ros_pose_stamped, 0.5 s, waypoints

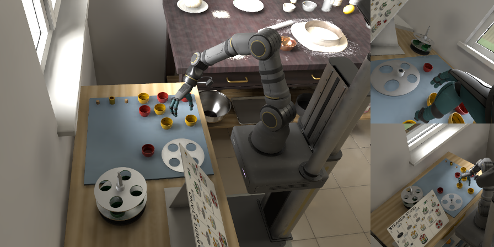R 373 -182 121, -11 26 -96, 92 39 0, 64, tips 13 1 105, 17 77 106, 3 77 105. Base. Camera 588 807 1095, -16 -68 -72, -99 15 8
pose: {position: {x: 0.3732, y: -0.1821, z: 0.1205}, orientation: {x: -0.549, y: -0.824, z: -0.078, w: 0.118}}
gripper: {position: 0.0642}
thumb: {thumb_x: 0.0131, thumb_y: 0.0007, thumb_z: 0.1045}
index: {index_x: 0.0174, index_y: 0.0774, index_z: 0.1058}
middle: {middle_x: 0.0035, middle_y: 0.0774, middle_z: 0.1054}
base: {forward: 0.0000, left: 0.0000, turn_left: 0.000}

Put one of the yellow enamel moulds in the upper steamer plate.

pose: {position: {x: 0.3339, y: -0.2244, z: 0.0876}, orientation: {x: -0.549, y: -0.825, z: -0.069, w: 0.110}}
thumb: {thumb_x: 0.0132, thumb_y: 0.0007, thumb_z: 0.1045}
index: {index_x: 0.0174, index_y: 0.0776, index_z: 0.1058}
middle: {middle_x: 0.0036, middle_y: 0.0783, middle_z: 0.1054}
base: {forward: 0.0000, left: -0.0002, turn_left: 0.000}
